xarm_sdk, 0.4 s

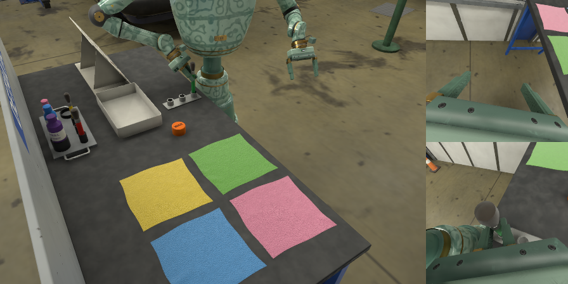R 192 -145 111, 45 55 -70, 78 -62 1, 17. L 382 328 158, 64 0 -77, 0 -100 0, 110. Base. Camera 1547 -421 885, -73 20 -65, 26 96 0
right.set_servo_cartesian([191.8, -145.4, 111.0, 179.5, -45.2, 51.7])
right.set_gripper_position(133)
left.set_servo_cartesian([381.6, 328.2, 158.2, -180.0, -40.0, 0.1])
left.set_gripper_position(850)
base.move(0.0, 0.0, 0.0)

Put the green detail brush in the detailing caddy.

right.set_servo_cartesian([209.6, -184.0, 130.9, 179.4, -45.1, 49.4])
right.set_gripper_position(104)
left.set_servo_cartesian([381.6, 328.1, 158.2, -180.0, -40.0, 0.1])
